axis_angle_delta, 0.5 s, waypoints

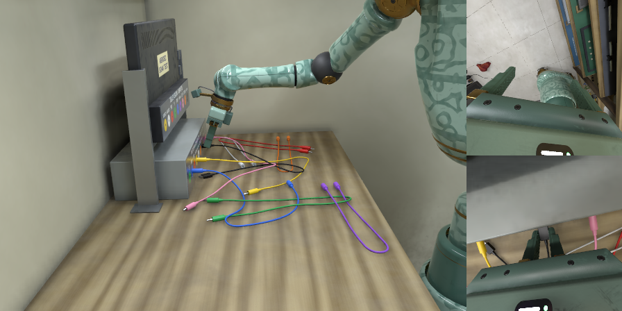R 186 -773 836, 21 -29 -93, -81 -59 0, 19. L 461 242 885, 0 0 -100, 0 -100 0, 110. Base. Camera 1176 181 1230, -72 -62 -31, -64 77 -5

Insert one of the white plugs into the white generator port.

right position: -0.4 0.7 0.9; rotation: -0.34 -0.20 0.92 1.1; gripper: 3.1
left position: 0.0 0.0 0.0
